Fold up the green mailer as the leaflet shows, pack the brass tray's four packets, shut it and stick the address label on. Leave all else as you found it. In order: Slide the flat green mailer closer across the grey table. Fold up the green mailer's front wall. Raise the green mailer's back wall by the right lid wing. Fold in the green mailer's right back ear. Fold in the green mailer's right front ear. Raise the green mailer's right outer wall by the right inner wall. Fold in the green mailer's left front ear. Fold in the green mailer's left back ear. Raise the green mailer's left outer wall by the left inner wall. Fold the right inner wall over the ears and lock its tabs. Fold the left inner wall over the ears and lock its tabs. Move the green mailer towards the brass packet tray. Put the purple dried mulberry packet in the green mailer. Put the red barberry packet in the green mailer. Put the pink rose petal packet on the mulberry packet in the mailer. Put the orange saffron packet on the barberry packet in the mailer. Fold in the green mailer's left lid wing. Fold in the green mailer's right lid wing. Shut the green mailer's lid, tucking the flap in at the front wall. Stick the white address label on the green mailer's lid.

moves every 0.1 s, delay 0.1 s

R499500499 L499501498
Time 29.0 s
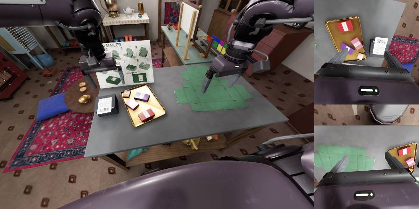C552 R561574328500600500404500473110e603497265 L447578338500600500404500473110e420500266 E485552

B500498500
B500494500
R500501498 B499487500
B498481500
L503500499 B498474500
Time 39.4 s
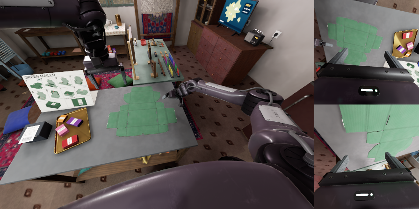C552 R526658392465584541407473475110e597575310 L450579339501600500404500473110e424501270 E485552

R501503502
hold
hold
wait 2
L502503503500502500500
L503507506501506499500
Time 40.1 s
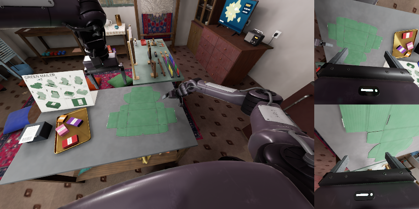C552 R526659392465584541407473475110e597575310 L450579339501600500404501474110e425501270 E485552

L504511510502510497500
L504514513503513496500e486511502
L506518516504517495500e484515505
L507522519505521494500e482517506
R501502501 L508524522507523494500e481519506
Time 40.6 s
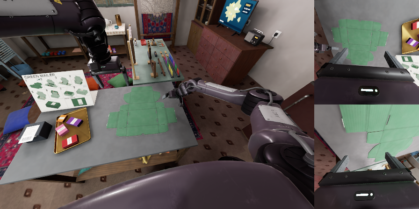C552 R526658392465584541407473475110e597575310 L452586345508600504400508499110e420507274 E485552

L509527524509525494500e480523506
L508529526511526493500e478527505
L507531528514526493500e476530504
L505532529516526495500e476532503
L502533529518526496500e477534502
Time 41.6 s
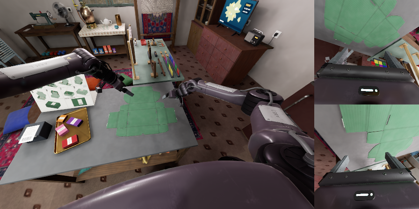C552 R526659392465584541407473475110e597575309 L452620373537585538442489581110e403544279 E485552

L473537519521512509500e481536486
L470537515519510511500e483533485
L466536511517508513500e485531485
L464534507515506514500e485529481
L464533502513504515500e487526483
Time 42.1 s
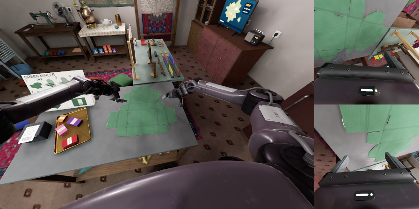C552 R527658392465584541407473475110e597575309 L436639382531575559465451580110e397562273 E485552

L464531499510503515500e489522483
L467527497508503514500e490519483
L470524496506502513500e492516486
L474520495505501512500e493513488
L480516495503501509500e494510489
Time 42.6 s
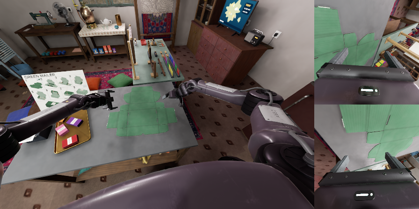C552 R527659392465584541407473475110e597575310 L417654380515571569486432572110e394572267 E485552

L487512496502501506500
L492506498501500504500
hold
hold
hold
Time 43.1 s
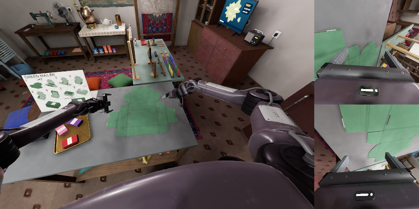C552 R527658392465584541407473475110e597575310 L411658379509570571492429570110e393574265 E485552

hold
L501502501
L502502501
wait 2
L501502500
hold
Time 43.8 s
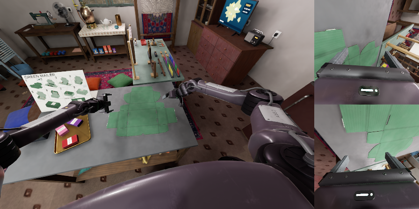C552 R527658392465584541407473475110e597575310 L412658379510570571492429570110e393574265 E485552

R501503501500500500460 L501503501500500500460
R501513501500500500460 L501512501500500500460
R501524500499499500460 L501523501500500500460
R501530500499499500460 L500529501500500500460
R500529501500500500460 L500529501500499500460
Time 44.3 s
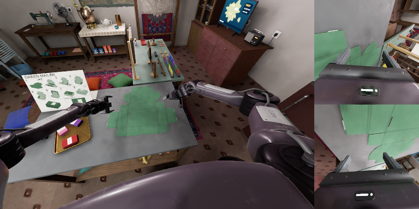C552 R527665392464584540407473474083e594578310 L412665379510570571492430570083e396579267 E485552

R501519501500501500460 L501519500500499501460
R501508500500500501460 L501507500501500501460
R501502500500500501460 L501501500501500500460
R501501500500500500468 L500501499500500500468
hold
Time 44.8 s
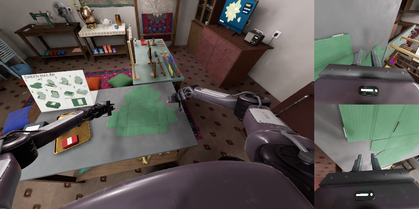C552 R527671392464584540407472475011e593581310 L412671379509569572492429570011e398582267 E485552

hold
R501502501
hold
hold
R501520501 L502519501
R502536501e484511504 L502535502
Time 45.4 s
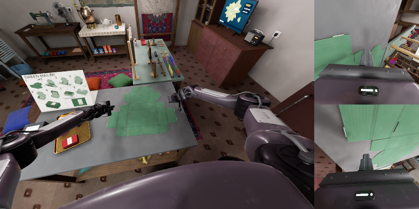C552 R527674392464584541407473475000e592582310 L412673379509569572492429570000e400583269 E485552

R502534500 L502533501
R501519501 L501519500
R501510494 L501510493
R502505488 L502504488
R505504478500501500500 L505504480499501500500
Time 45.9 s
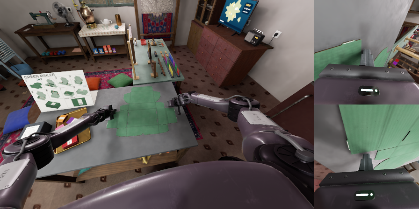C552 R527683390464584541407473475000e589586309 L412683377509569572492429569000e404589268 E485552

R508504468 L508504473
R510504465499501500500 L509504470499501500500
R510504465499502500500 L509504471499502500500
R509504466 L508504472e482492483
R509504467498501500500 L509504473499502500500
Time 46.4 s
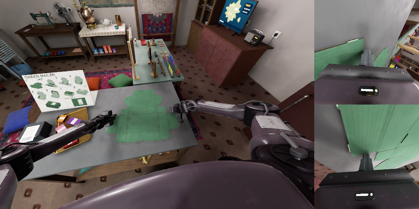C552 R531683373465584542407473477000e603584301 L416683363511569572493428570000e394586259 E485552

R509504468499501500500 L509505473499502500500
R509503467499502500500e516491489 L509505472499502500500
R509504466 L509505471498502500500
R509503468499501500500 L509505472498502501500
R509503468499501500500 L509505472499502501500
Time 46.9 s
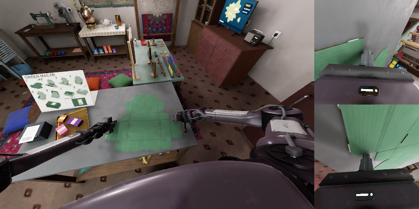C552 R536683355466584543406472480000e612580294 L420683349513569571496428570000e388584251 E485552

R509503468500502500500 L509505472499502500500
R508503468 L509506472498502500500
R508503468499501500500 L509506472498502500500
R508503469499501500500 L509506471498502500500e491493485
R508501472499501500500 L508504474498502500500
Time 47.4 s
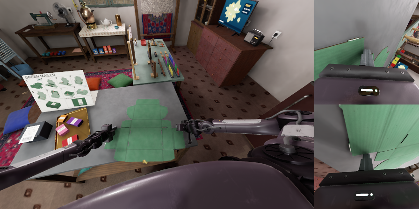C552 R540683337467584544405472483000e618576287 L424683335515568571498428569000e384582243 E485552

R505493489500501500500 L506496489
R502485508500501500500 L503487505
R500488511 L501488511
L500497505
hold
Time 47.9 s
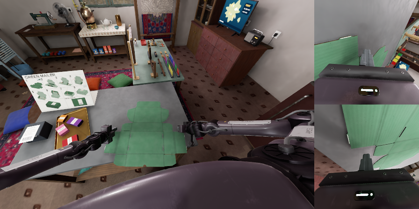C552 R541678336468584544405473484000e621572285 L426678334516570570498429571000e382580241 E485552

hold
R501502501
hold
R501503502 L500502502
L500502502
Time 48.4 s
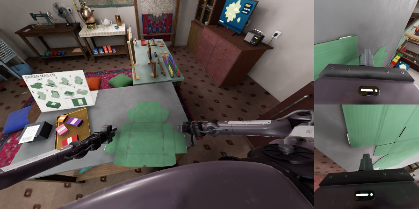C552 R542678336468584544405473484000e621572285 L426678334516570570498429571000e382580241 E485552

R500502502
hold
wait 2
R500489510499500501540 L502489488501501500528
R499477519498500503540 L504477474502501500500
R499479522496499506540 L510480465505502499500
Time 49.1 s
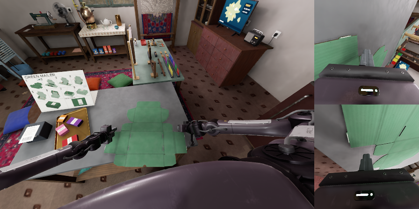C552 R541674339467584543406471484000e621570284 L426675330516569571499428570000e379576235 E485552

R498488521494498510540 L518491460509504498500
R496494522492499512540 L523498458512505498500
R495496522491499514540 L524500458514506498500e500505481
R495496522490498514527 L524500457514506498500
R496496523490498514500e492502513 L524500456514506498500
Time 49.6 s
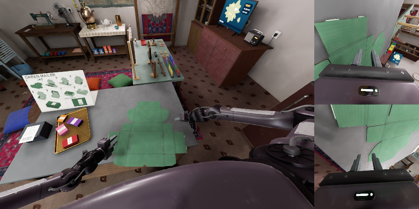C552 R539668350449580531414450487045e620570288 L436670308524553581502416555028e378578225 E485552

R495496522491498514500 L525501456514506498500
R496495522491498514500 L525501456514506497500
R496495522490499515500 L525500455514506497500
R496495522490499515500 L525500455514506498500e513523483
R496495523491498514500 L525502458514506498500e516524477
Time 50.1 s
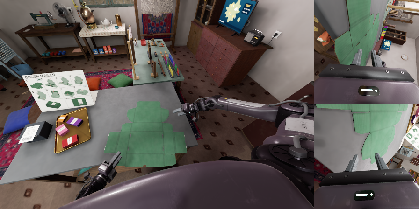C552 R536664361430569517429430495050e615573294 L448669285535533588503406534028e382587220 E485552

R496495523491498514500 L524506461514506498500e519526473
R496495522491498514500 L522516472513505498500e525530475
R497495521491499513500 L521527484512505498500e533533479
R499497515495500508500 L520533494510504498500e541534480
R500501507498500503500 L520534501509504498500e544532481
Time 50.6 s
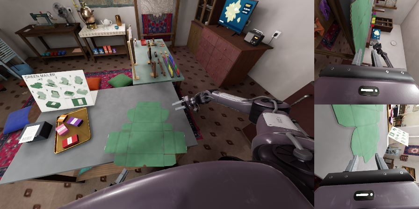C552 R533660372413549503451413507050e600581305 L461677267546507589501400507028e401608206 E485552

L518524511e531521490
L516512521501501500500e514510502
L516504529e504505511
L516502531500500501500
L516501530
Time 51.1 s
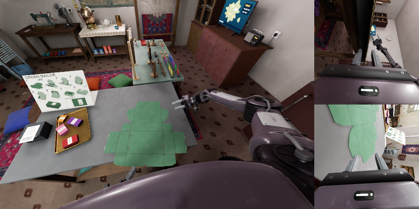C552 R533660373412548503452412508050e599581306 L470685277548499588500400499028e412616209 E485552

L515502527
L511502517
L504501506
hold
hold
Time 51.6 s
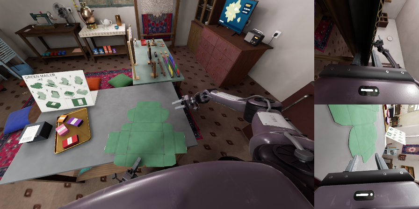C552 R533660373412548503452413508050e599581305 L475685285548500588500400499028e413618212 E485552

hold
hold
L500502503500501500472
L499502503
L499501503
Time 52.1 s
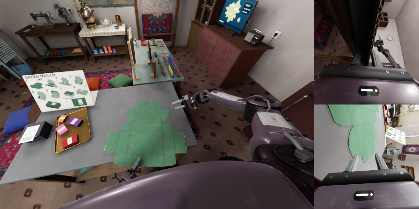C552 R533660373412548503452413508050e599581306 L475685286549500587500400499021e413618212 E485552

hold
hold
hold
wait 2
L502492501497500495500
L504482501494500491500
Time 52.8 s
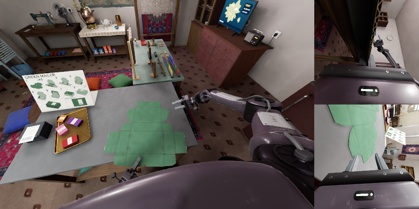C552 R533660373412548503452413508050e599581306 L475684286549500587500400500003e411617212 E485552

L505478501493501489500
L505478501494501489500
L505477501494501489500
L505479501495501489500
L503488501497501493500
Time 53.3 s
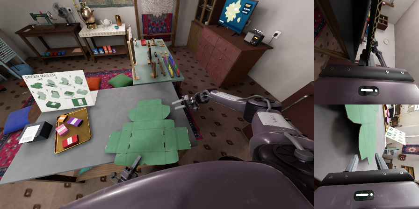C552 R533660373412548503452413508050e600581306 L477671286549500587480403511003e403611211 E485552

hold
hold
L501501501
R499503502 L501501501499500499500
R491507502
R482510503
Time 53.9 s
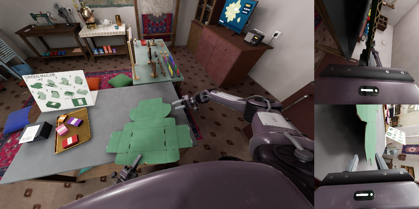C552 R533660373412548503452413508050e599582306 L478669286550500587476404513003e402610211 E485552

R478511503
R478511503
R478512503
R480511503
R488508503
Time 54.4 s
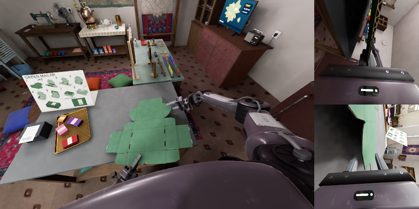C552 R520665373412548503452412508050e592586308 L478669286550500587476404513003e402610211 E485552

R496505502
R501503502
hold
hold
hold
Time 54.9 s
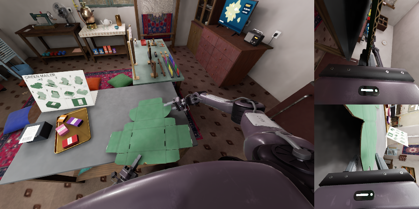C552 R518666373412548503452413508050e591586308 L478669286550500587476404513003e402610211 E485552

R500503502500500500460
R500503502500500500460
R500503502500500500460
R500503502500500500460
R501503502500500500465
hold
R501502502
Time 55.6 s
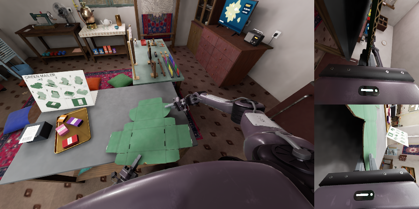C552 R518666373412548503452413508006e591586308 L478669286550500587476404513003e402610211 E485552

hold
hold
R498498504506498501500 L501503502495500501500
R496492505512496501500 L502505503489501502500
R495490504515495501500 L503507504487501503500
